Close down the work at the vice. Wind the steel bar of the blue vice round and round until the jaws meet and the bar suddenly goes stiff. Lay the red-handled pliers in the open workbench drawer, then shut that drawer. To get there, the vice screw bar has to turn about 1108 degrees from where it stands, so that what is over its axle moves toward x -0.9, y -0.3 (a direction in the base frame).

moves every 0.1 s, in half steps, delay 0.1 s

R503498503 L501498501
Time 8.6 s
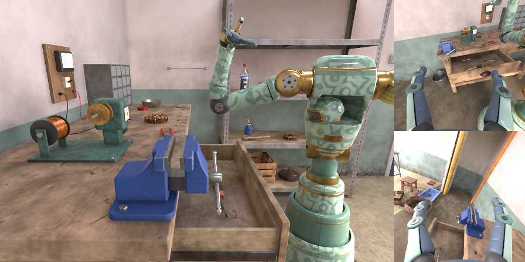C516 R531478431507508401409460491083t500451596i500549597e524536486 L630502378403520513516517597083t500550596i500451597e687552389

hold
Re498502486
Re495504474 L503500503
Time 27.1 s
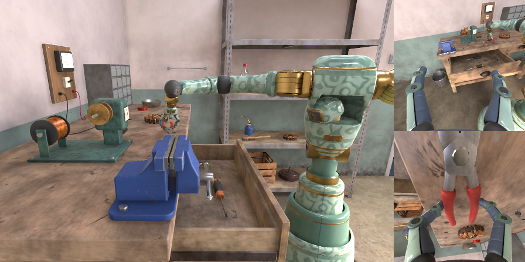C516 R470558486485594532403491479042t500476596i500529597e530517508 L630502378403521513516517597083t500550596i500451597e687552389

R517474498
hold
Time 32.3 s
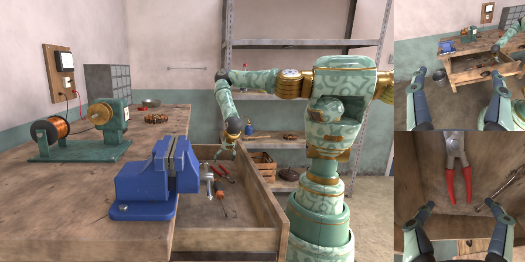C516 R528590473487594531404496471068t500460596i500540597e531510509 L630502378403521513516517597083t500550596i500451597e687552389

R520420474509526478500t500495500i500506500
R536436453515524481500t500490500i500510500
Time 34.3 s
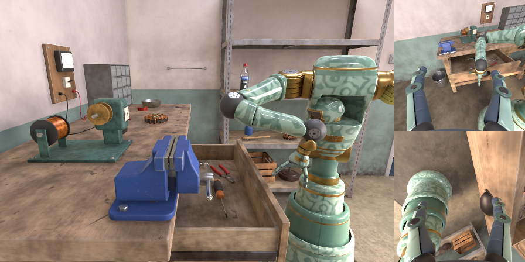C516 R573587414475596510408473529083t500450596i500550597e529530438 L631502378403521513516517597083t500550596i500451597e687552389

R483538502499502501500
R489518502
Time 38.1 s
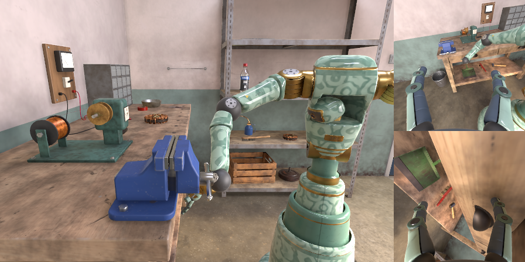C516 R483603414421555528449416519083t500450596i500549597e527534446 L630502378403521513516517597083t500550596i500451597e687552389

R576490503i500500501
R585486504i500499501
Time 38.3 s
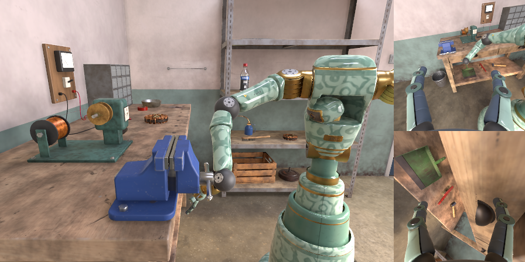C516 R488603414422555528448417519083t500450596i500551596e526533446 L630502378403521513516517597083t500550596i500451597e687552389

R585482504 L501498501
R579478503
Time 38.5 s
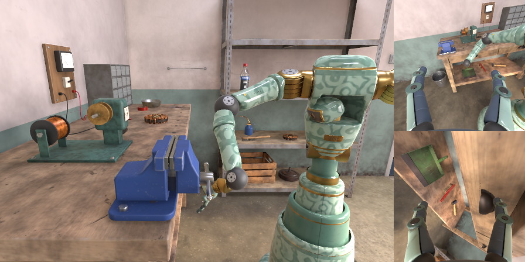C516 R497602415422556528448417518083t500450596i500551596e526532447 L631502378403521513516517597083t500550596i500451597e687552389

R572478502i500499500
R557482502
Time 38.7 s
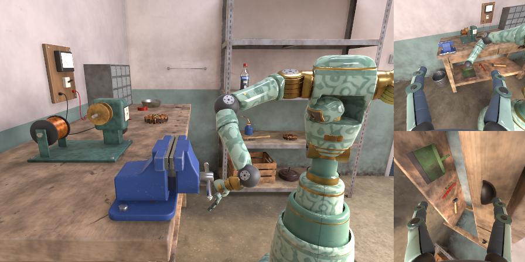C516 R506600415422556527448417519083t500450596i500550597e525532446 L630502378403521513516517597083t500550596i500451597e687552389

R537488502
R518494502
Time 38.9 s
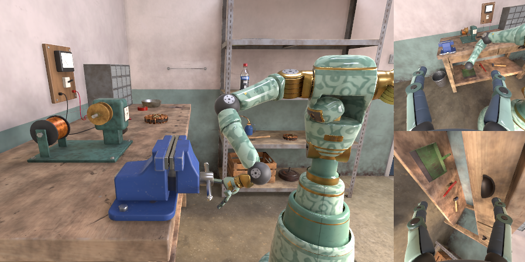C516 R513598415422556527448417519083t500450596i500549597e526532445 L630502378403521513516517597083t500550596i500451597e687552389

hold
hold
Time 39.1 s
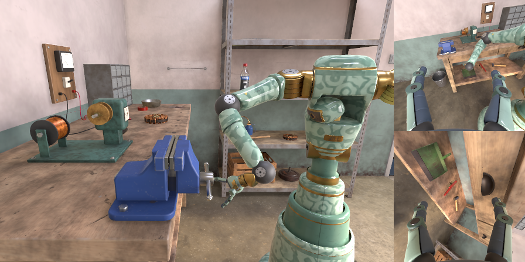C516 R515597415422556528448417519083t500450596i500549597e526532445 L630502378403521513516517597083t500550596i500451597e687552389

hold
hold
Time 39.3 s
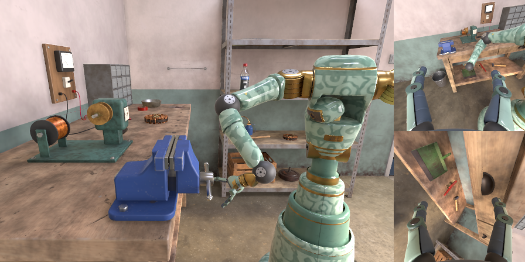C516 R515597415422556528448417519083t500450596i500549597e526532445 L630502378403521513516517597083t500550596i500451597e687552389

hold
hold
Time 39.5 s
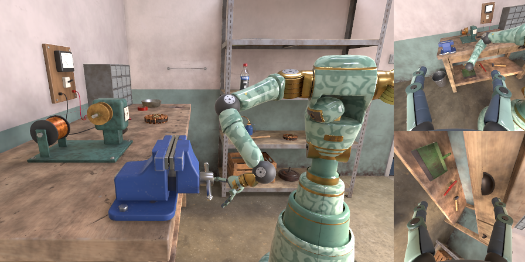C516 R515597415422556528448417519083t500450596i500549597e526532445 L630502378403521513516517597083t500550596i500451597e687552389

hold
hold
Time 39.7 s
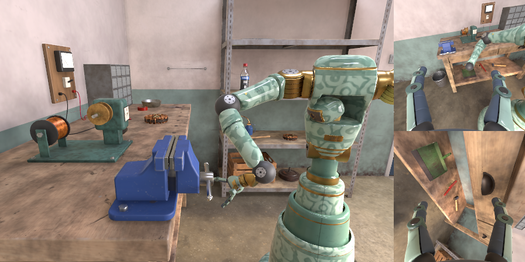C516 R515597415422556528448417519083t500450596i500549597e526532445 L630502378403521513516517597083t500550596i500451597e687552389

hold
hold
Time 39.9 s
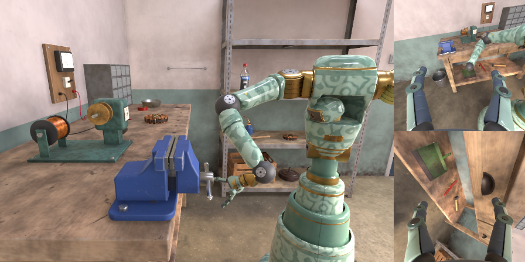C516 R515597415422556528448417519083t500450596i500549597e526532445 L630502378403521513516517597083t500550596i500451597e687552389

done
